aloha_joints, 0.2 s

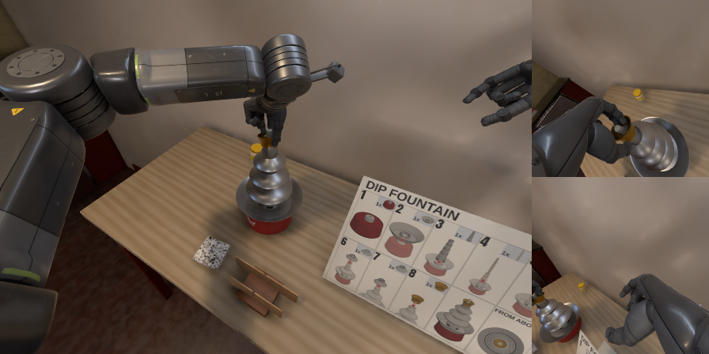R joints 66 50 -22 86 85 -85 37, 538 -286 443, -1 67 -75, 100 2 0, 40, tips 15 8 124, 15 84 125, 6 44 74, -10 40 66, -21 39 60. L joints 103 23 -94 93 -115 95 -82, 541 97 328, 2 -1 -100, -86 -52 -1, 35, tips 15 -23 125, 24 -69 126, 6 -76 127, -10 -40 66, -21 -39 60. Torso joints 386. Base. Head 11 45. Camera 72 14 661, 70 14 -70, 20 -98 0
[1.802, 0.409, -1.646, 1.617, -2.009, 1.665, -1.427, 0.36, 0.015, -0.023, 0.125, 0.024, -0.069, 0.126, 0.006, -0.076, 0.127, -0.010, -0.040, 0.066, -0.021, -0.039, 0.060, 1.149, 0.870, -0.393, 1.495, 1.486, -1.478, 0.641, 0.42, 0.015, 0.008, 0.124, 0.015, 0.084, 0.125, 0.006, 0.044, 0.074, -0.010, 0.040, 0.066, -0.021, 0.039, 0.060, 0.386, 0.000, 0.000, 0.000, 0.200, 0.780]

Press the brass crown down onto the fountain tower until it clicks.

[1.801, 0.408, -1.646, 1.613, -2.008, 1.663, -1.429, 0.30, 0.015, -0.025, 0.124, 0.024, -0.068, 0.126, 0.006, -0.069, 0.126, -0.010, -0.040, 0.066, -0.021, -0.039, 0.059, 1.149, 0.867, -0.395, 1.492, 1.484, -1.477, 0.640, 0.42, 0.015, 0.009, 0.124, 0.015, 0.084, 0.125, 0.006, 0.044, 0.074, -0.010, 0.040, 0.065, -0.021, 0.039, 0.060, 0.386, 0.000, 0.000, 0.000, 0.200, 0.780]
